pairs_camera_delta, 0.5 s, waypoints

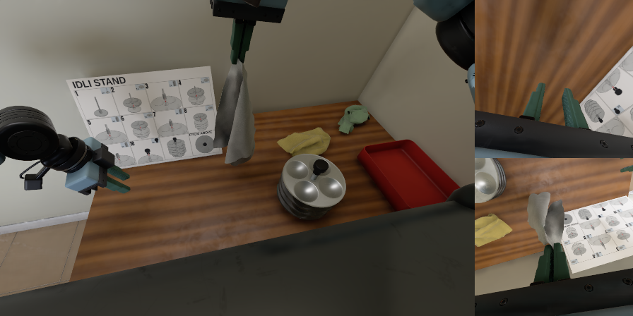R 1 -200 364, -17 49 86, -97 7 -23, 2. L -291 63 475, 24 50 83, -35 -76 55, 29. Base. Camera 563, 0 -60 -80

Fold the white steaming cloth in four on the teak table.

R: position x=-1 y=+0 z=+0 grip=+3 | L: position x=-1 y=+0 z=+0 | base forward=-13 left=+78 turn_left=+0.0
